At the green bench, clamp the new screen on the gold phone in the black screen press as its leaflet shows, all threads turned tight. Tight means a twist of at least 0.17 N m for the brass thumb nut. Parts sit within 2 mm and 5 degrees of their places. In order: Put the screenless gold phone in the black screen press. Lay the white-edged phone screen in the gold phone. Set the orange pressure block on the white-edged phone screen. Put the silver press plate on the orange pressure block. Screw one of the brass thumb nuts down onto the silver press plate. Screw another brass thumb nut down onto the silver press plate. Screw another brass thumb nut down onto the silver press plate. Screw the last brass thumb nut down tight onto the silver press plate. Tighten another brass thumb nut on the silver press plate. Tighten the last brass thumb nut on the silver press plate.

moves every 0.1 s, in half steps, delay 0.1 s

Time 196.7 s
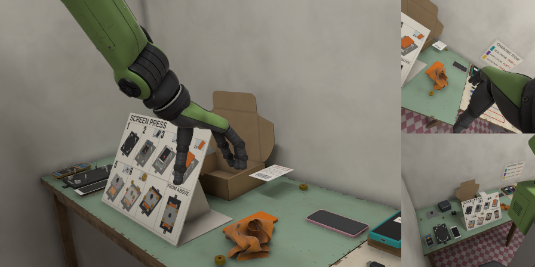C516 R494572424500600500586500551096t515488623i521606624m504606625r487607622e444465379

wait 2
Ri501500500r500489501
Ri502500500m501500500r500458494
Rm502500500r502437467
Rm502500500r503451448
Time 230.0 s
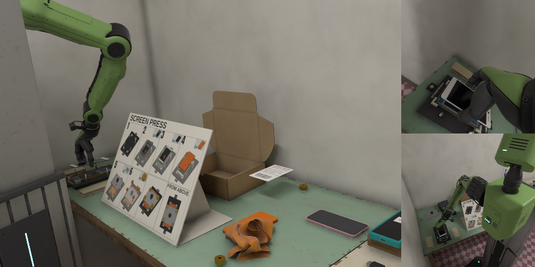C516 R381622614503600495437505578061t515509624i524584625m506585625r490542559e432516570

hold
hold
hold
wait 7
R497514499504500501500
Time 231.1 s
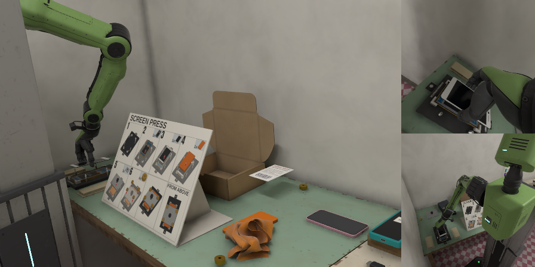C516 R381622614503600495437505578061t515509624i524584625m506585625r490542559e432516570

R495528498507500502500
R495530498507500502500
R497526499504500501500
R500522500504500501500
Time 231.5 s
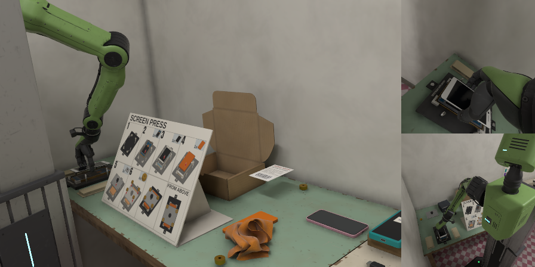C516 R380628614502600500437502578061t515509624i524584625m506585625r490542559e431523564

R500518500
R500514500503500501500
R497512499
R497510499
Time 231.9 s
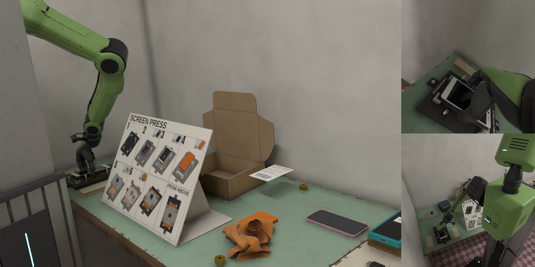C516 R380631614501600501437500578061t515509624i524584625m506585625r490542559e429527561

R500508500502500499500
hold
R500502500
hold
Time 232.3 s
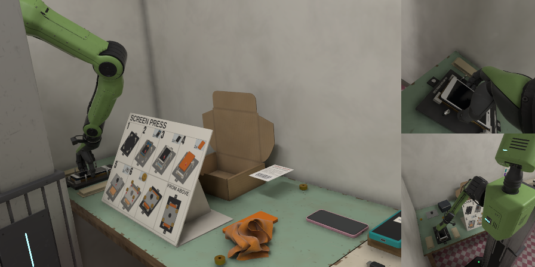C516 R380632614501600502437499578061t515509624i524584625m506585625r490542559e428528561

hold
Rt501503500i499498500m500499500
Rt500501500i500500501m500500501
Rt500499500i500502500m500502500
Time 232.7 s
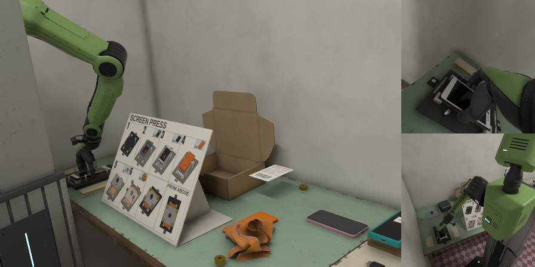C516 R380632614501600502437499578062t515509624i523585625m506585625r490542559e428528561

Rt500497500i500503500m500503500
Rt500496500i500504499m500504499
Ri500503500m500503500
Rr500499502
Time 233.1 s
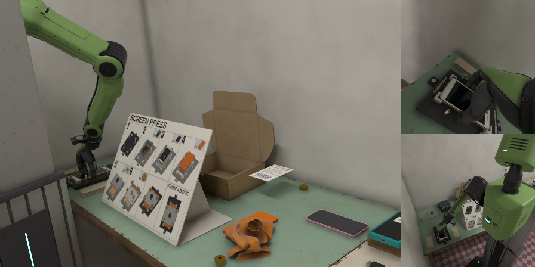C516 R380632614502600502437499578069t515505624i524589625m506589625r490542559e428529561

Rr500499504
R500494500r500499505
R500484500498500501500r500499504
R497482510
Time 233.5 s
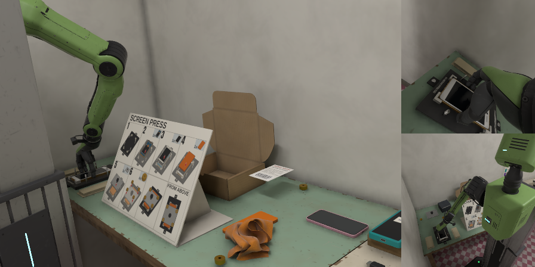C516 R380631614502600502437500578071t515504624i524590625m506590625r490541564e429528561

R492486524503500501500r500500502
R486494533507500502500r500500501
R489502528
R493510517504502501500
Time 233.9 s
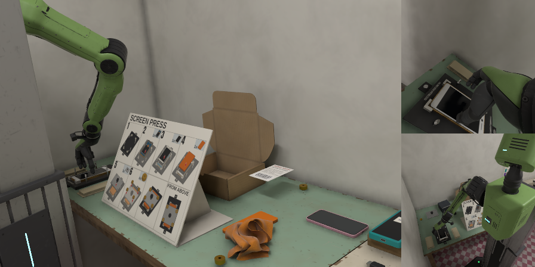C516 R378629619501600504437497578071t515504624i524590625m506590625r490540566e428527564

R498512507
R498510501502500499500
R494506496
R494506496
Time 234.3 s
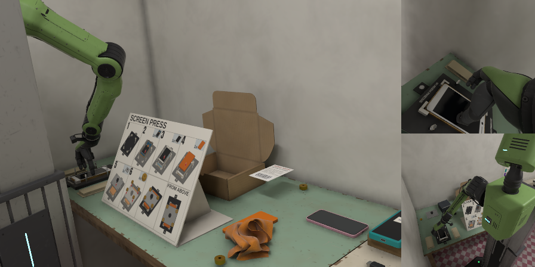C516 R378631620501600506438496578071t514504624i524590625m506590625r490540566e427529563

R494506496
R500506500
R507506508
R513506512t504499500
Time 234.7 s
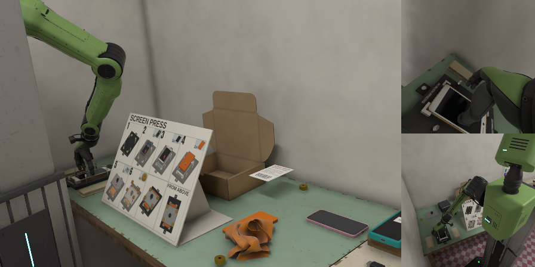C516 R377631619501600506437496578071t513504624i524590625m506590625r490540566e427530563

R510506511
R505506507
R494506502503500501500
R490506502t497500501
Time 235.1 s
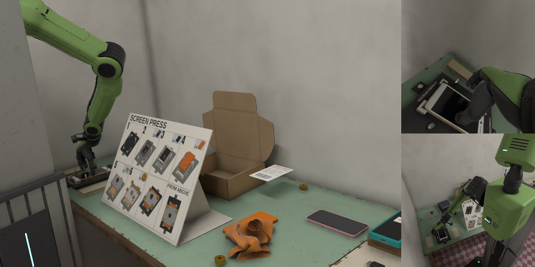C516 R379631621501600506438496578072t518503624i524590625m506590625r490540566e427529564

R491506503t497501501
R494506506
R496506506t499504500
R501506502
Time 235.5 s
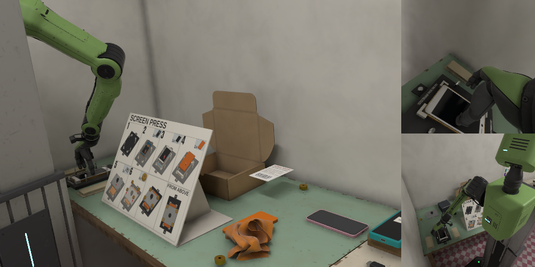C516 R377631621501600506438495578075t515500625i524590625m506590625r490540566e426530563

R506506494500500500500t500506500
R509506490498500501500t500506500
R510506492
R507506495
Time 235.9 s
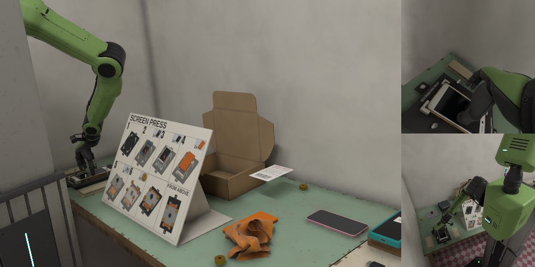C516 R378631619501600505438497578068t514507624i524590625m506590625r490540566e427529563

R504506499500500500500
Rt500497500
R499506503t500496500
R498502505t500495500
R499496504t500494500
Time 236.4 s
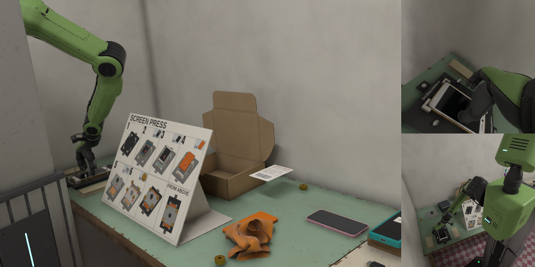C516 R379631619501600505438497578067t515508624i524590625m506590625r490540566e427529563

R502486499498500501500
R506472494494500500500t501499500
R507462485490500497500
R505458473487500494500t500501500
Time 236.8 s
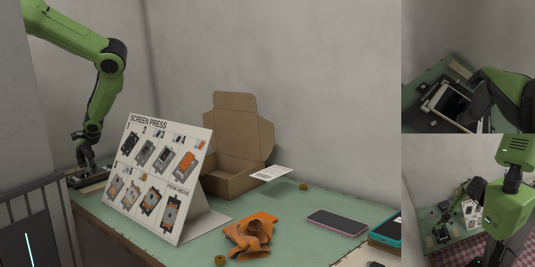C516 R379628619501600503438499578072t515503624i524590625m506590625r490540566e429525565

R502468471490498495500
R500484483
R500496494497500499500
hold
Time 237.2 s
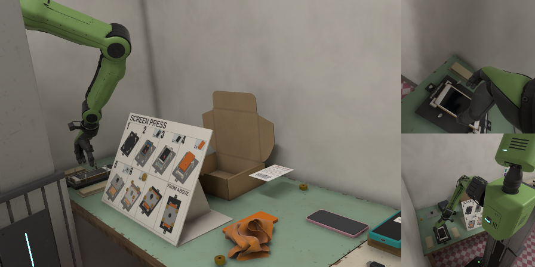C516 R380622614504600496437505578072t515503624i524590625m506590625r490540566e432516571

hold
hold
R500494500
R500480500e501480502
R500464500e500466500
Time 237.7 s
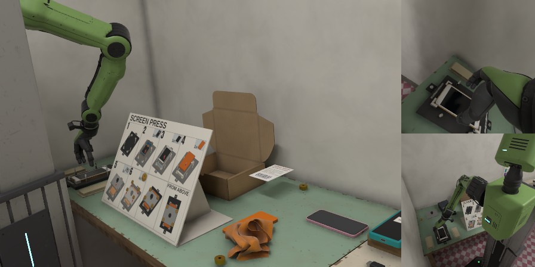C516 R380621614504600495437506578072t515504624i524590625m506590625r490540566e432514572

R502456499e499456498
R501458497e501460496
R500470500e501470496
R500486500e499488496
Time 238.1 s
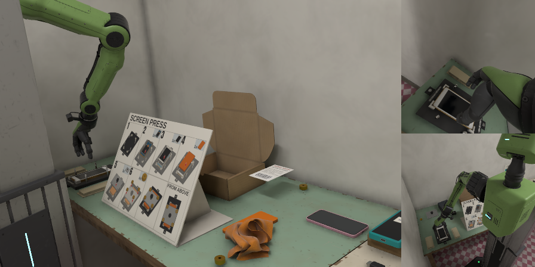C516 R380613614504600496437506578072t515504624i524590625m506590625r490540566e432507571

hold
hold
hold
hold
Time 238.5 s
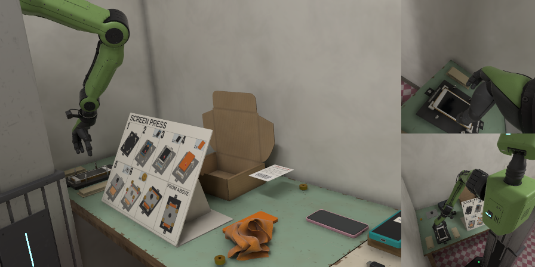C516 R380612614504600496437506578072t515504624i524590625m506590625r490540566e432506571

R515490499496494499500t500507500i500494500m500494500
R532482499491486499500t500513500i500488500m500488500
R551484499486480503500t500512500i500488500m500488500
R566492495486474507500t500511500i500488500m500488500
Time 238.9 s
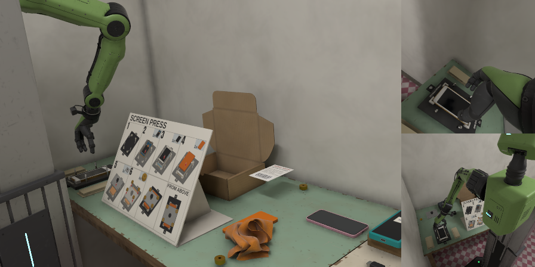C516 R386609614504599491431510572050t515514624i524579625m506579625r490540566e433498577

R580496492487474511500t500510500i500488500m500488500
R589494487488476515500t500509500i500488500m500488500
R594490483491478516500t500509500i500490500m500489500
R596486476495482517500t500509500m500495500
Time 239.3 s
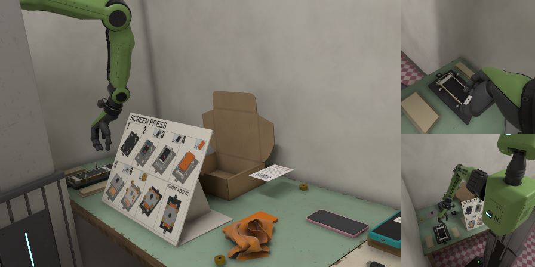C516 R401608612498599483420509559027t515524624i524566626m506566625r490540566e433494579

R597484473497486516500t500501499i500498499m500498499
R595478470498490513500t500504499i500496499m500496499r500500498
R592474467498494511500t500500499i500499500m500499500r500500501
R589470463498496511500t500505500i500498500m500498500r500500499
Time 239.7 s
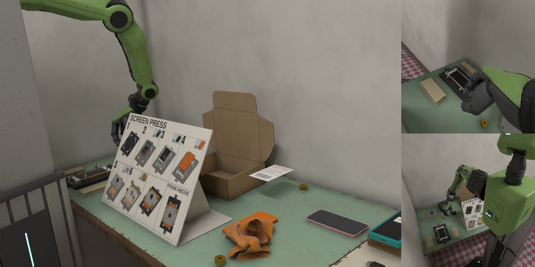C516 R420605606490598481414501551016t515530624i524560625m506561625r490540565e435496574

R588470462499500509500t500504500r500500497
R584472461500504506500r500500497
R566486465501508502500t500499500i500501500m500501500r500500502
R545498473502510499500t500498501
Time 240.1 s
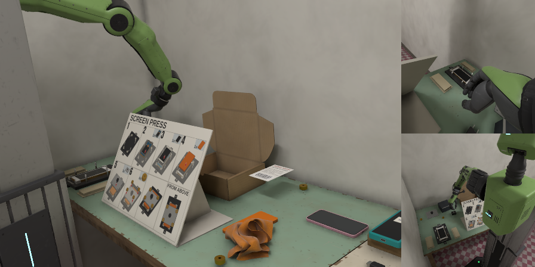C516 R438599598484597481415496552011t515534624i524560625m506560625r490540563e437498568

R522504485
hold
hold
hold
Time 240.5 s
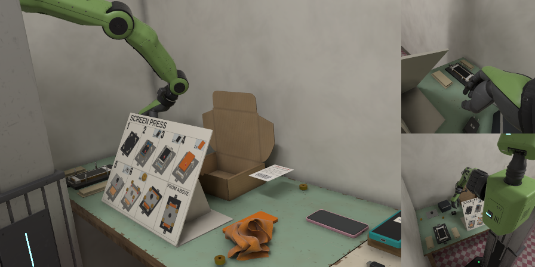C516 R442600596484597482417496555014t515532625i524561625m506561625r490540566e437500564

hold
B494500496
B484500490
R503500497500502500500 B472500485
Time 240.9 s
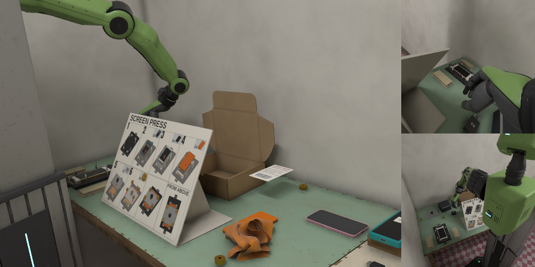C516 R444599594484597482417497556014t515532625i524561625m506561625r490540566e438500563

B461500483
B451500478
B443501472
R501498497 B437501466
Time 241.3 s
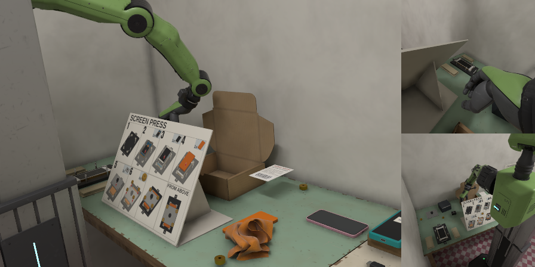C516 R465600576482597483422497562014t515532625i524561625m506561625r490540566e454500547

B432501463
B430501461
B430501459
B433501459
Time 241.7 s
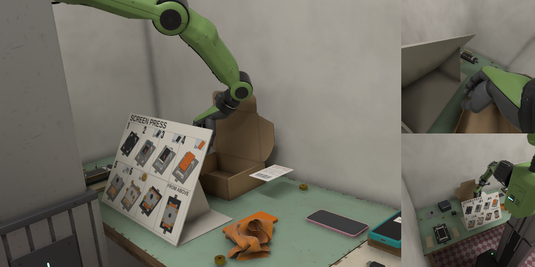C516 R494600543480597485429496571014t515532625i524561625m506561625r490540566e480500518

B438501461
B445501464
B453501470
B462500476
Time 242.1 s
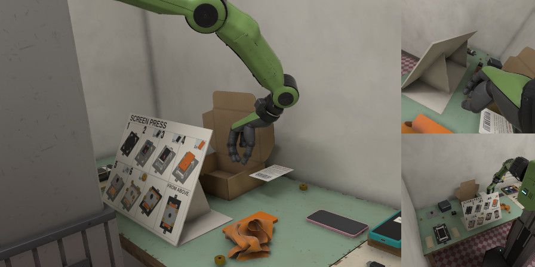C516 R518600511479597488437496578014t515532625i524561625m506561625r490540566e501500486

B473500483
B486500490
hold
hold
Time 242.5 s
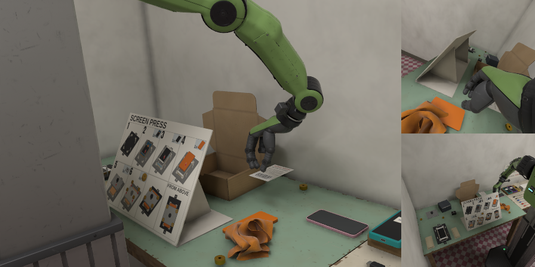C516 R526600498478597489440496580014t515532625i524561625m506561625r490540566e510501471

hold
hold
hold
R500500497
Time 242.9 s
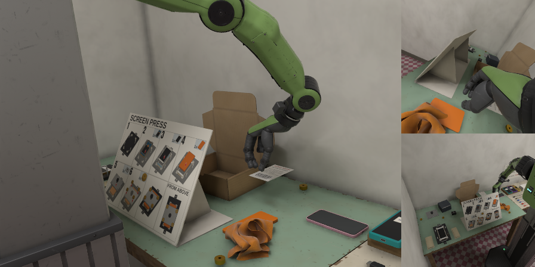C516 R525600499478597488440496580014t515532625i524561625m506561625r490540566e510500471

hold
hold
hold
hold
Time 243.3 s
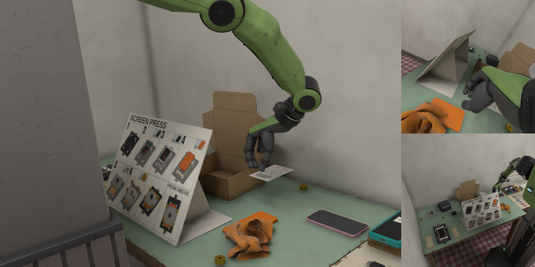C516 R525600499479597488440496580014t515532625i524561625m506561625r490540566e510500471

hold
R500508500e500508500
R500524500e500524500
R500540500e500540500
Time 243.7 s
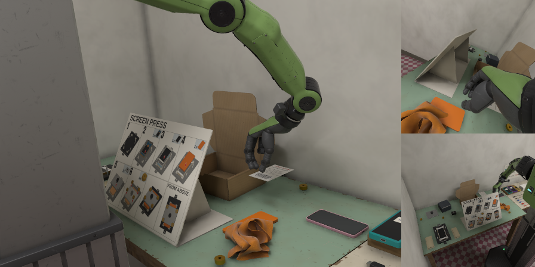C516 R525601499479597488440496580014t515532625i524561625m506561625r490540566e510501471

R500554500e499550498
R500558500e497552497
R500556500e497550497
R500550500e500548500
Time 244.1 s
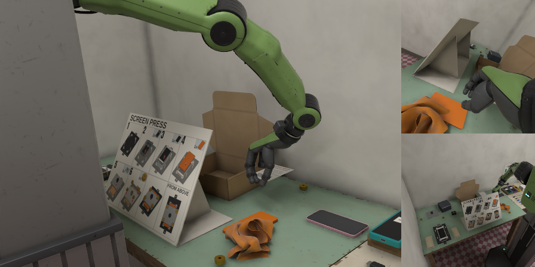C516 R525611499479597489441497581014t515532625i524561625m506561625r490540566e510510470

R501548502e500546500
R503546500e500546500
R503538500e503542503
R502522499e503526503
